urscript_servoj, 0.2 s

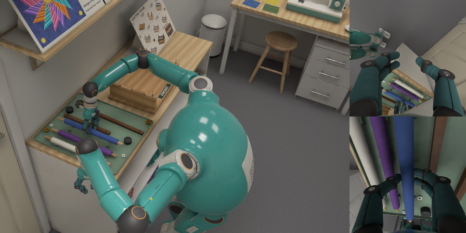R joints 106 48 -84 86 -83 73 -21, 550 -72 56, 3 13 -99, -16 -98 -14, 22, tips 0 -20 145, 12 18 146, -12 18 146. L joints 149 107 -113 128 -68 92 76, 348 340 218, 0 0 -100, 87 50 0, 33, tips 0 26 145, 12 -25 146, -12 -25 146. Torso joints 430. Base. Camera -52 1061 1403, 12 -70 -70, -96 -25 8
servoj([1.8458, 0.8368, -1.4587, 1.5018, -1.4435, 1.2737, -0.3597]) # right
rq_move(212) # right
set_thumb([0.000, -0.020, 0.145]) # right
set_index([0.012, 0.018, 0.146]) # right
set_middle([-0.012, 0.018, 0.146]) # right
servoj([2.6040, 1.8760, -1.9653, 2.2260, -1.1788, 1.6132, 1.3235]) # left
rq_move(187) # left
set_thumb([0.000, 0.026, 0.145]) # left
set_index([0.012, -0.025, 0.146]) # left
set_middle([-0.012, -0.025, 0.146]) # left
set_torso([0.430])
set_base([0.000, 0.000, 0.0000])

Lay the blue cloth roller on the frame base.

servoj([1.9142, 0.8724, -1.4145, 1.5127, -1.3811, 1.3588, -0.3584]) # right
rq_move(241) # right
set_thumb([0.000, 0.005, 0.133]) # right
set_index([0.012, -0.001, 0.138]) # right
set_middle([-0.012, 0.000, 0.139]) # right
rq_move(186) # left
